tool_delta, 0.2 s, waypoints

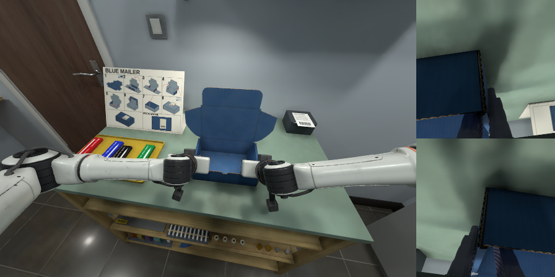R 175 467 368, 7 71 70, -99 -2 11, 26. L -46 468 398, 10 69 72, -99 0 13, 9. Base. Head 10 42. Camera 1321, 0 67 74, 100 0 0

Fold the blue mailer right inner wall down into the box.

R501493504503499500482 L504502506500502500491 B500500500
